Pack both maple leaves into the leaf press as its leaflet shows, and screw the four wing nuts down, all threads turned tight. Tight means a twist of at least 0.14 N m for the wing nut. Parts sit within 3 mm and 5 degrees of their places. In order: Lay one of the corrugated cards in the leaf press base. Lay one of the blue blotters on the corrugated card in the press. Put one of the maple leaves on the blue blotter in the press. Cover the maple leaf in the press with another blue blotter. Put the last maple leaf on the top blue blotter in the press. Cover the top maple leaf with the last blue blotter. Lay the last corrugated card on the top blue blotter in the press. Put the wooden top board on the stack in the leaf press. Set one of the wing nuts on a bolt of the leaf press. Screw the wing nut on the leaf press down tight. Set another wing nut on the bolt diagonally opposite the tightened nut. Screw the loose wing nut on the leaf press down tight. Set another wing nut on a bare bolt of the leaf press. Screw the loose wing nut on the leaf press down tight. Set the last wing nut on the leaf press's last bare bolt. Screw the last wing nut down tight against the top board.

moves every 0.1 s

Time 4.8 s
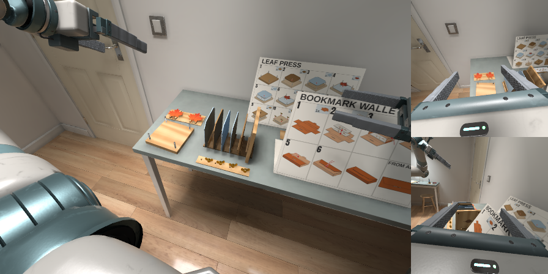C544 R592565351422510562562499578128e621618254 L445538375530553579595491470128e362559323

R500499498 L500499498
R500498498 L500497498
R500495498e500495501 L500494498e500495500
R500490499e500491501 L501490499e500490500
R501485499e499485501 L501485499e500485500
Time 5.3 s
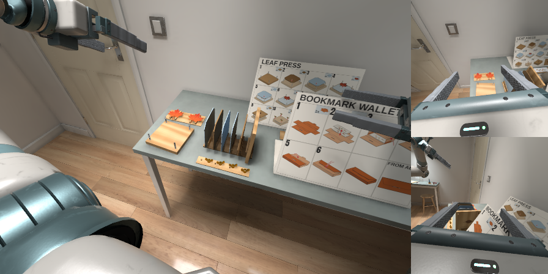C544 R592565351422510562562500578128e621618254 L445537375530553579595491470128e362558323

R501480498e499480500 L500480498e500481500
R500475498e499476500 L500475498e500476500
R500471498e500473501 L500471498e500472501
R500467499e502470503 L500467498e501468502
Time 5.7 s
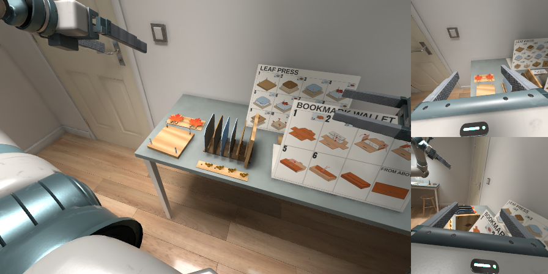C544 R592565351422510562562499578128e621618254 L445537375530553579595491470128e362559323

R501469499e501472502 L500469498e501470501
R500471499e501473501 L501470498e500471501
R500473498e500474501 L501472498e500473501
R500474498e500475500 L501474498e500475500
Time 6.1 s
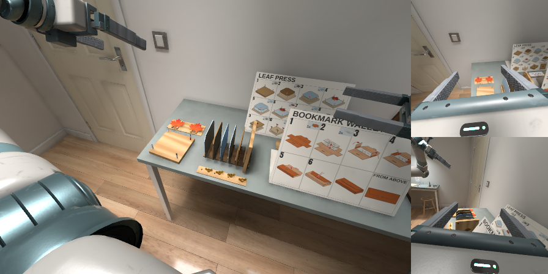C544 R592563351422510562562500578128e622617255 L445536375530553579595491470128e362557324

R501475498e499475500 L500475498e500476500
R500474498e499474500 L500474498e500475500
R500472498e499473501 L500472498e500473500
R500472498e500473501 L500471498e500472500
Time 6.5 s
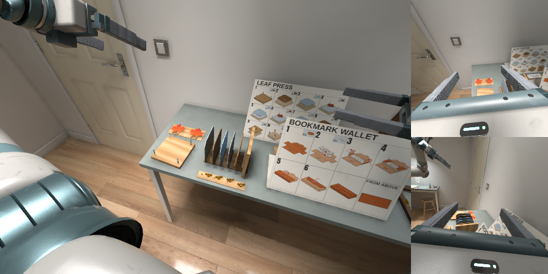C544 R592564351422510562562499578128e622617255 L445536375530553579595491470128e362558323

R501473498e500474501 L501473498e500473500
R501475499e500475500 L501474498e500475500
R501474499e500474501 L501474498e500475500
R500474498e500475501 L500474498e500475500
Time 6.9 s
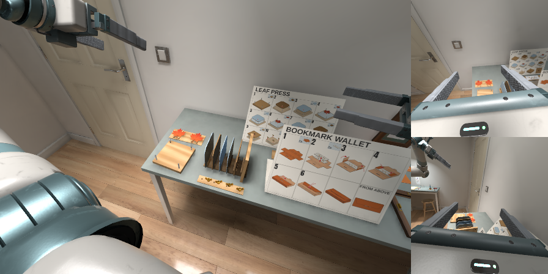C544 R592564351422510562562500578128e622617255 L445536375530553579595491470128e362558323

R500475498e500476501 L500475498e500476500
R500476498e499477501 L500476498e500477500
R500475498e500476501 L500474498e500475501
R500475498e500476501 L501475498e500476501
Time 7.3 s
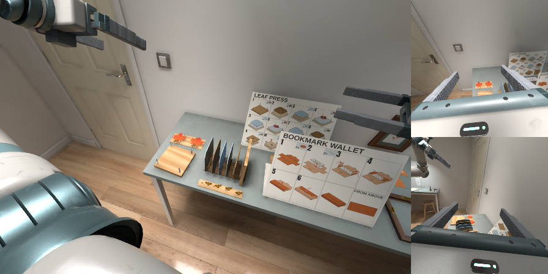C544 R592563351422510562562499578128e622617255 L445536375530553579595491470128e362558323

R500476498e500477500 L501476498e500477500
R501477498e499477500 L501476498e500477500
R501476498e499476500 L500476498e500477500
R500475498e499475501 L500474498e500476500
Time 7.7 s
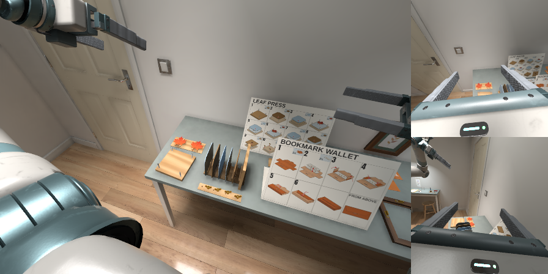C544 R592563351422510562562499578128e622617254 L445536375530553579595491470128e362558323

R500474499e500474501 L500473498e500474500
R500474499e500474501 L500473498e500474500
R501474498e500474501 L501473498e500474500
R501474498e499475501 L501475498e500475500
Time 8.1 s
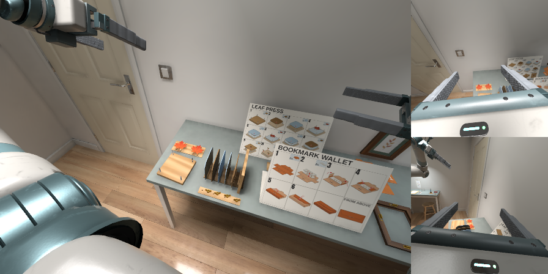C544 R592564351422510562562500578128e622617254 L445536375530553579595491470128e362558323

R500477498e499477500 L501477498e500478500
R500481498e498479499 L500481498e499482499
R500487498e498485499 L500486498e499487499
R500492498e499491500 L500491498
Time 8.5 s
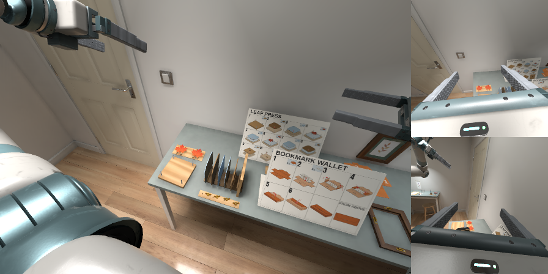C544 R592565351422510562562499578128e621617254 L445537375530553579595491469128e362558323

hold
hold
R501498498
hold
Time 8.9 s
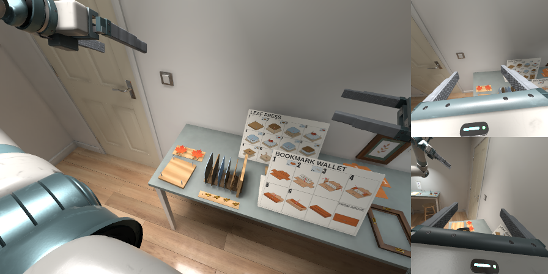C544 R592565351422510562562500578128e621618254 L445537375530553579595491470128e362559323

hold
hold
B498495500
B493483501
B487469502
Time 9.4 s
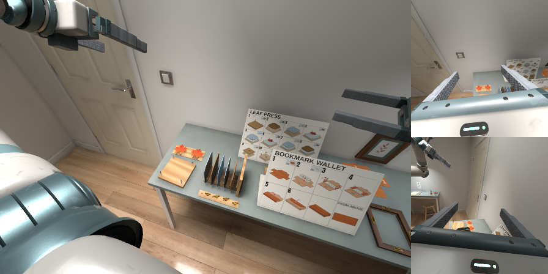C544 R592565351422510562562500578128e623618251 L445538375530553579595491470128e364559320

L505495491 B482459503
B482458503
B485466502
B492481501
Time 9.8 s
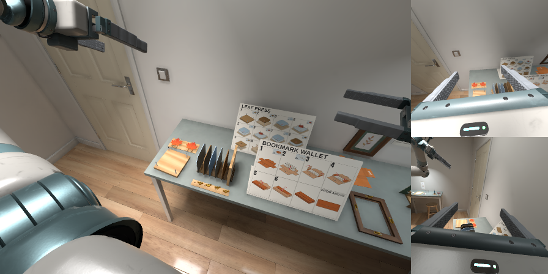C544 R592565351422509562562499578128e620619256 L445536375530552580595492469128e360559326

hold
hold
hold
hold
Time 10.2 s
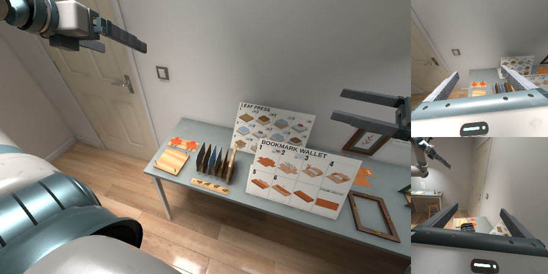C544 R592565352422510562562500578128e621618254 L444538376530553579595491470128e362560322

hold
hold
hold
hold
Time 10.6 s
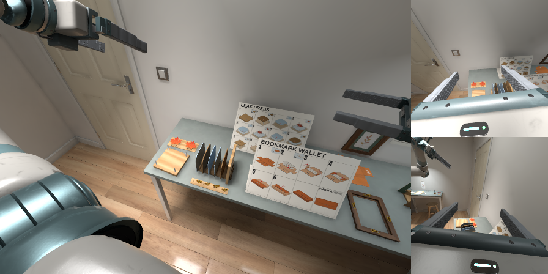C544 R592565351422510562562499578128e621618255 L445537375530552580595492469128e361559324

hold
hold
hold
hold
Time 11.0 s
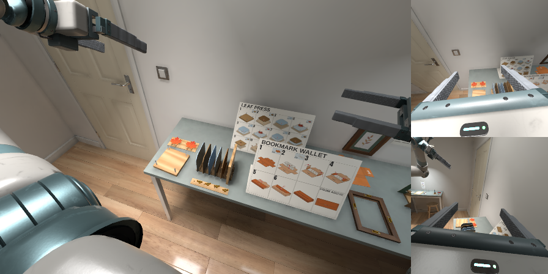C544 R592565351422510562562500578128e622618253 L444538375530553579595491470128e362559322

hold
L502499498
L504502499500502500500
L507504498499505501500
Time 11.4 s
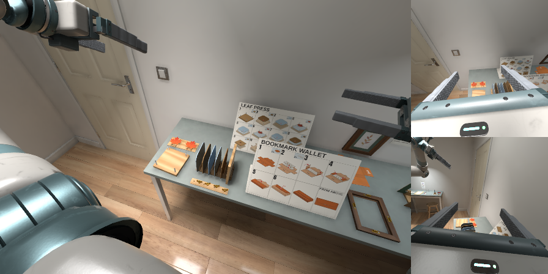C544 R592565351422510562562499578128e621618254 L445538375531553579595491469128e362559323

L512507497499508501500
R500499498 L518509495499510501500
L524511493499513501500
L528513492498515501500
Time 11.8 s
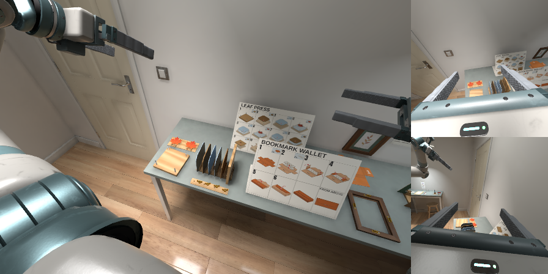C544 R592565351422510562562499578128e621618254 L451541374539554574591492458128e362561323

L532515490498518501500
L535516488498520500500
L538516484499523498500
L541516481499524497500e501517500
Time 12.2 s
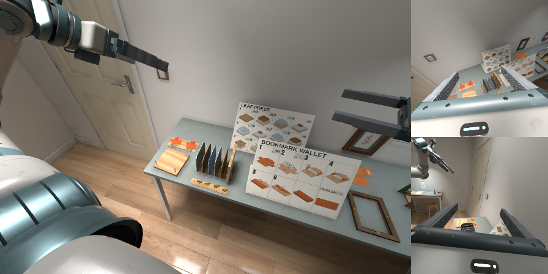C544 R592565351422510562562500578128e621618254 L463547371555556562578491438128e362564322

L544514478500525495500e502519501
L546511475500526492500
L546508473500527489500
L545504471501527487500
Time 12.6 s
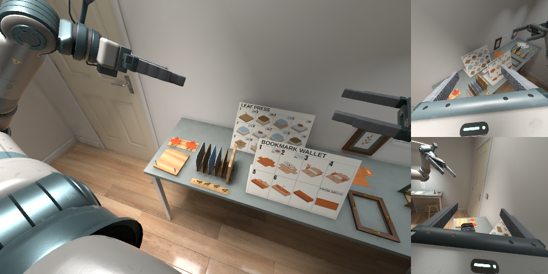C544 R592565351422510562562499578128e621618254 L479552363576551541554486417128e363571322

L543499471502525484500
L540493472503523480500
L537488475502520477500
L533483480502517475500e505525498
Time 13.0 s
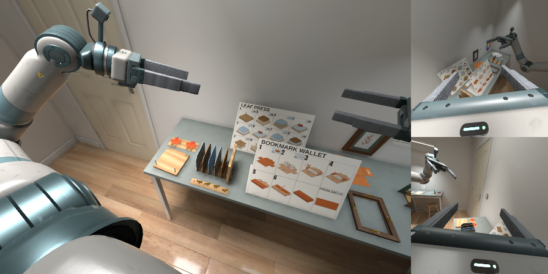C544 R592565351422510562562499578128e621618254 L493551354593532517524480405128e364579321

L528479486502513473500e505524497
L522477494502508471500e508525497
L516477503501503470500e508527496
L511480513500498471500e509527497
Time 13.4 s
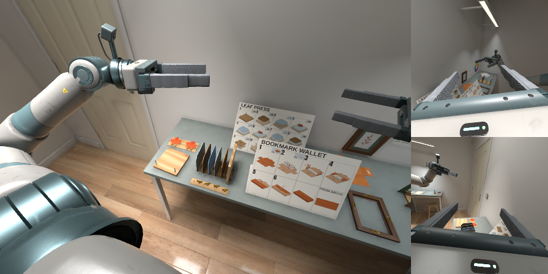C544 R592565351422510562562499578128e621618254 L501545351600503506506477403128e366587320

L506484523498493472500e510526497
L502492532496488475500e510526497
L498501540495483478500e511526497
L495513547493479482500e512527496
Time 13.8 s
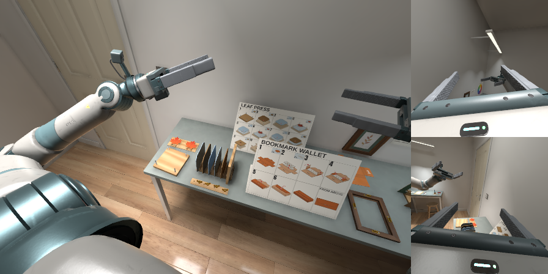C544 R592565351422510562562499578128e621618254 L504540361594470515506473404128e370597319

L493525551491477486500e512525496
L492540553488474491500e513524496
L492553551487473496500e513524497
L492565547485473502500e513522497
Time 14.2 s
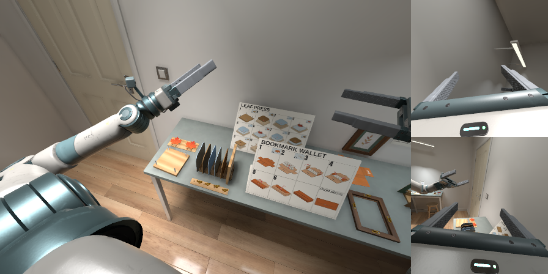C544 R592565351422510562562499578128e621618254 L501553382578459548531457415128e374606317

L493576541484475508500e512520497
L494585532483476512500e512519498
L494592522482479516500e513518498
L495596512481481519500e513518498
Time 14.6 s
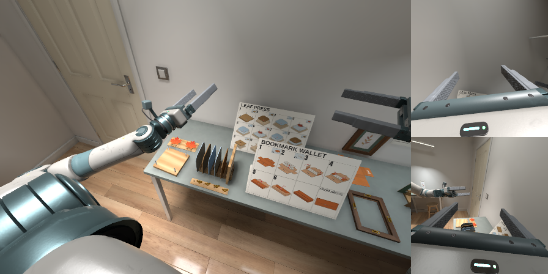C544 R592565351422510562562499578128e621618254 L499578394564477573555448435128e379614315

L495598503481484522500e513516498
L495597493481487524500e512516498
L494594485481491525500e512515498
L494589477482494525500e512514499
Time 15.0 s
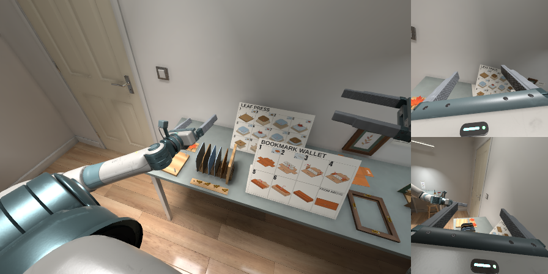C544 R592565351422510562562499578128e621618254 L496617394549515586581456461128e383621313

L494582472483496525500e512513499
L493575468484498524500e512512499
L493567466485500523500e511510499
L492559465486502522500e510509499
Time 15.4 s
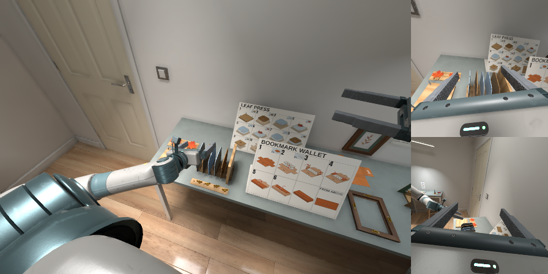C544 R592565351422510562562499578128e621618254 L494645384537544582593476471128e386625311

L492551465487503520500e510509500
L492543467488503517500e509508500
L493535471490503514500e508507500
L494527475492503512500e507505500
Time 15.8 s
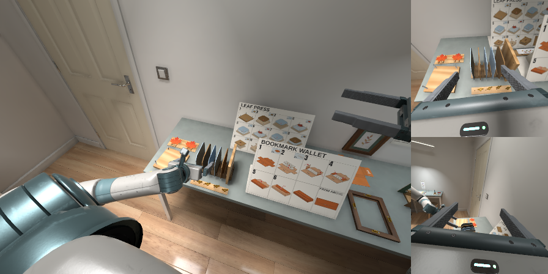C544 R592565351422510562562499578128e621618254 L491662373528562573595492470128e389628310

L495521480494503510500e506505500
L497514485495502507500
L498508491
hold
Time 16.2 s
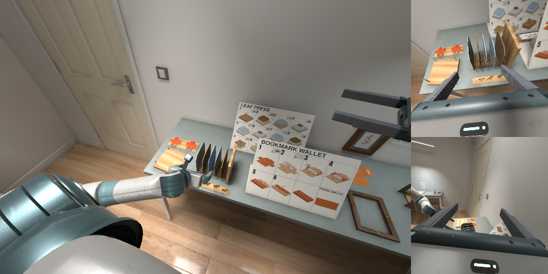C544 R592565351422510562562499578128e621618254 L490668368524569568595499468128e390629310

hold
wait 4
L500498498
hold
hold
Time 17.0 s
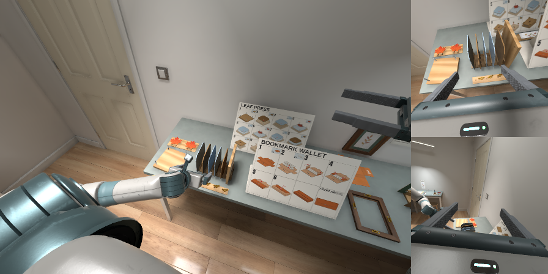C544 R592565351422510562562499578128e621618254 L490668367523570568595500468128e390629310

hold
L502506505500500500460
L504513512500500501460
L506518517500500501460
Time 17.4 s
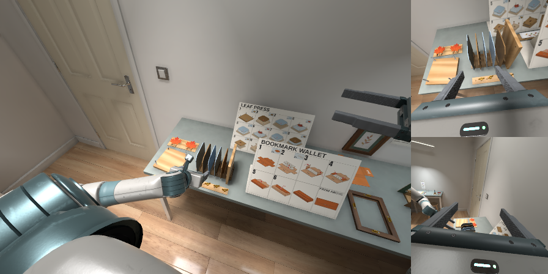C544 R592565351422510562562499578128e621618254 L490670368523570568595500468095e391630311

L507519519500500500460
L507519519500500500460
L507520519500501500470
L507519518
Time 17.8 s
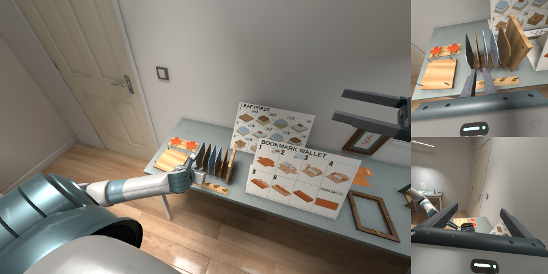C544 R592565351422510562562500578128e621618254 L493678376523570568595500468018e394631312

L507519519
L507519518
L507519518
L506518517
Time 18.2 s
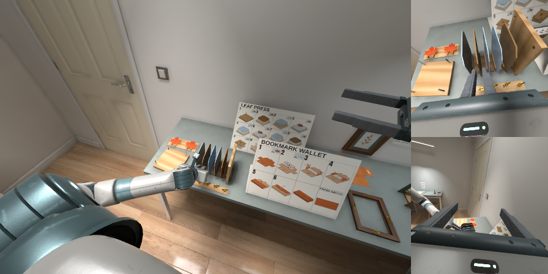C544 R592565351422510562562499578128e621618254 L496685383523570567594500467018e398633314

L505516514
L503509509
hold
L500500500
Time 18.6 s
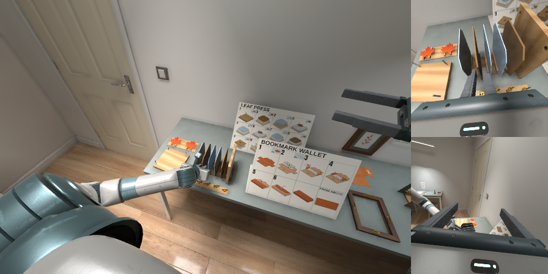C544 R592565351422510562562500578128e621618254 L497690387523570567594500467018e401634315

hold
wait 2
L500499499500500500482
hold
hold
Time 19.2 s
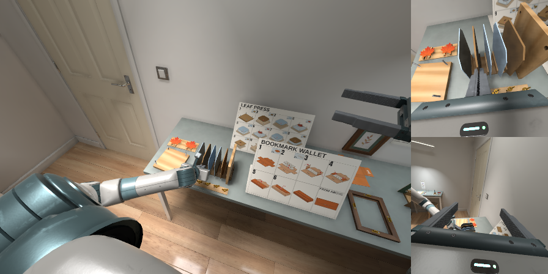C544 R592565351422510562562499578128e621618254 L497690387523570567594500467003e401634315

hold
L500496499
L500482499
L500465499e498493508
L499448499
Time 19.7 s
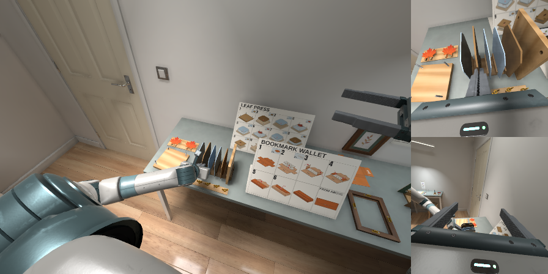C544 R592565351422510562562499578128e621618254 L497685387523570567594500467003e400633316

L498438499
L495433500
L491433501
L485435502501500501500e490474522
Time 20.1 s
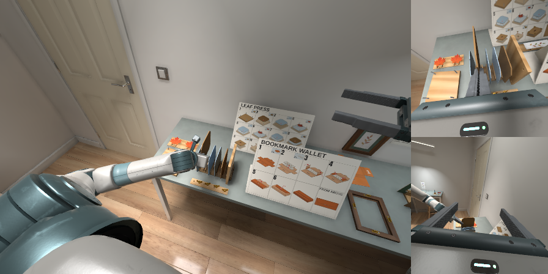C544 R592565351422510562562499578128e621618254 L495662388523570567594500467003e397625323

L477439502502500504500e487472520
L470453503503501510500
L466468504505502516500
L465484505506502520500
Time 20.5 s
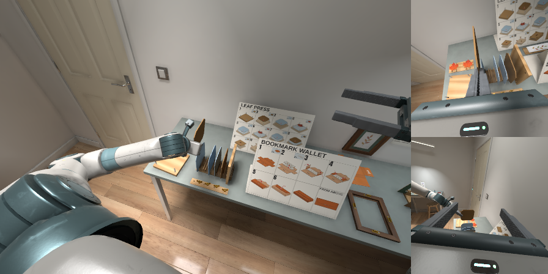C544 R592565351422510562562499578128e621618254 L486645389517570569593511466003e392615330

L466495505507502522500
L467504505507502522500
L468509504507502522500
L470513504507503522500
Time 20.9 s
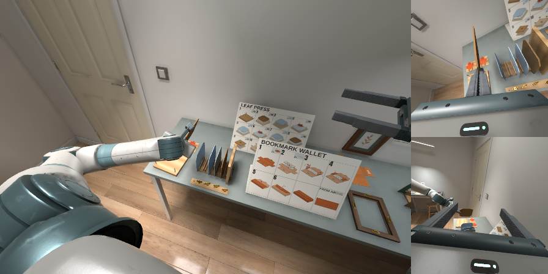C544 R592565351422510562562500578128e621618254 L474645391501566575586538465003e389610332

L471515503507503522500
L473517503507503522500
L475518503507502522500
L476518503507502522500
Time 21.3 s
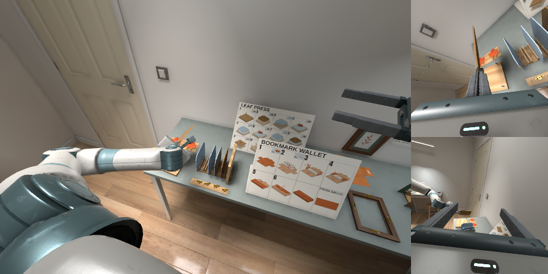C544 R592565351422510562562499578128e621618254 L464651393487558581571563467003e388610331

L477519503507502522500
L478519503507503522500
L479520502507503522500
L480521502507503522500
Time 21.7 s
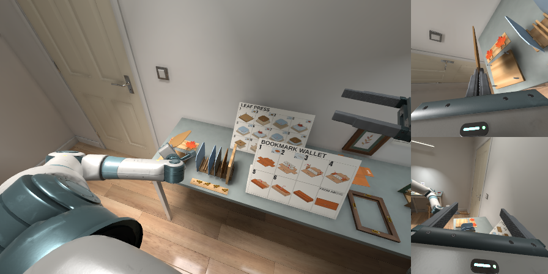C544 R592565351422510562562499578128e621618254 L456658394475545586550582471003e389612329

L481521501507503522500
L482521501507503522500
L483521501507503522500
L484522502507502522500
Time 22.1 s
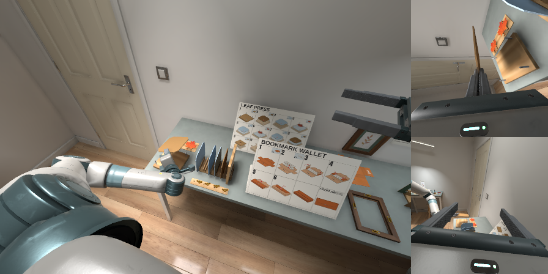C544 R592565351422510562562499578128e621618254 L449667395468529590524594478003e391616328

L485524502507502521500
L486530501506502520500
L486535501505503518500
L490535500503502512500
